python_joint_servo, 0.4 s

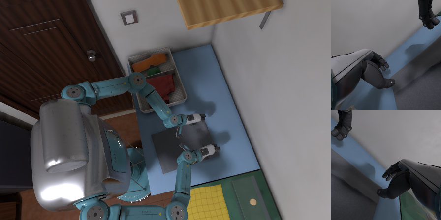R joints 68 25 -102 81 1 -55 100, 598 -115 874, 35 0 -94, 94 0 35, 38, tips 15 20 124, 21 73 126, 4 73 125. L joints 70 16 -107 77 5 -59 103, 596 70 873, 34 1 -94, -94 0 -34, 38, tips 15 -20 124, 21 -74 125, 4 -73 125. Torso joints 382. Base. Camera 363 -256 2044, 5 37 -93, 95 -32 -7
right.servo_j([1.181, 0.432, -1.780, 1.412, 0.015, -0.966, 1.752])
right.gripper.move(0.038)
right.move_thumb(0.015, 0.020, 0.124)
right.move_index(0.021, 0.073, 0.126)
right.move_middle(0.004, 0.073, 0.125)
left.servo_j([1.228, 0.287, -1.863, 1.336, 0.085, -1.028, 1.805])
left.gripper.move(0.038)
left.move_thumb(0.015, -0.020, 0.124)
left.move_index(0.021, -0.074, 0.125)
left.move_middle(0.004, -0.073, 0.125)
torso.move(0.382)
base.move(0.000, 0.000, 0.000)

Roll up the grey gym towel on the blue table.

right.servo_j([1.305, 0.337, -1.792, 1.193, 0.570, -0.838, 1.394])
left.servo_j([1.321, 0.204, -1.836, 1.106, 0.608, -0.873, 1.432])
